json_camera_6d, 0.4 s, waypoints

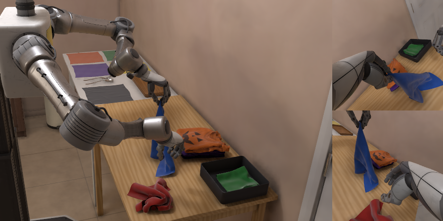R -1 170 1480, -20 75 63, 74 -30 60, 35, tips 14 25 134, 25 76 135, 7 77 135, -11 77 131. L -27 -35 1649, 9 89 44, -100 9 1, 0, tips 18 -47 132, 24 -60 134, 6 -61 135, -11 -58 131. Base. Camera 1747, 4 -90 -44
{"right": {"position": [-0.001, 0.170, 1.480], "rotation": [-0.637, -0.586, 0.501, 0.744, -0.299, 0.597], "gripper": 0.035, "thumb": [0.014, 0.025, 0.134], "index": [0.025, 0.076, 0.135], "middle": [0.007, 0.077, 0.135], "ring": [-0.011, 0.077, 0.131]}, "left": {"position": [-0.027, -0.035, 1.649], "rotation": [0.028, 0.443, -0.896, -0.996, 0.093, 0.015], "gripper": 0.000, "thumb": [0.018, -0.047, 0.132], "index": [0.024, -0.060, 0.134], "middle": [0.006, -0.061, 0.135], "ring": [-0.011, -0.058, 0.131]}, "base": [0.000, 0.000, 0.000]}

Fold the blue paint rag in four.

{"right": {"position": [-0.014, 0.161, 1.523], "rotation": [-0.534, -0.707, 0.463, 0.808, -0.265, 0.526], "gripper": 0.035, "thumb": [0.014, 0.025, 0.134], "index": [0.025, 0.076, 0.135], "middle": [0.007, 0.077, 0.135], "ring": [-0.011, 0.077, 0.131]}, "left": {"position": [-0.041, -0.091, 1.678], "rotation": [0.012, 0.441, -0.897, -0.992, 0.121, 0.046], "gripper": 0.000, "thumb": [0.019, -0.059, 0.127], "index": [0.023, -0.052, 0.132], "middle": [0.006, -0.057, 0.133], "ring": [-0.012, -0.058, 0.131]}, "base": [0.000, 0.000, 0.000]}
